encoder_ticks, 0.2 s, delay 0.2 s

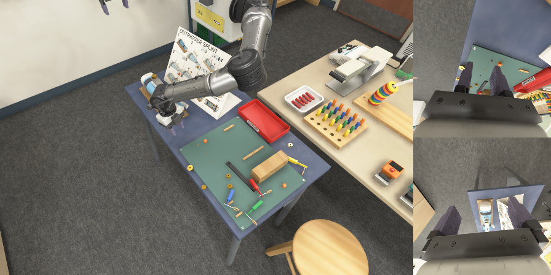R joints 132 74 -122 127 -76 91 -41, 380 -360 341, 0 0 -100, -100 -1 0, 94. L joints 96 43 -121 98 90 -74 -28, 507 285 122, -11 16 -98, -98 -16 9, 36. Torso joints 358. Base. Camera 817 871 927, -38 -46 -80, -77 64 -1
3548,2893,663,3491,1180,3082,1581,94,3137,2542,671,3168,3073,1206,1734,36,358,0,0,2048

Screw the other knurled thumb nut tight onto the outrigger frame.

3548,2893,663,3491,1180,3082,1581,94,3097,2560,678,3067,3116,1201,1808,36,358,0,0,2048
